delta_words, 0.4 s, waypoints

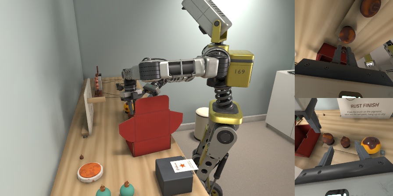R -43 463 1154, -67 53 -52, -61 0 79, 64. L -81 469 995, 11 98 -17, 83 0 56, 16. Base. Camera 585, 0 36 93, 100 1 0

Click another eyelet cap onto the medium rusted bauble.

R right 0 L right 4 down 5 away 7 cw 2 close 16 B500500500
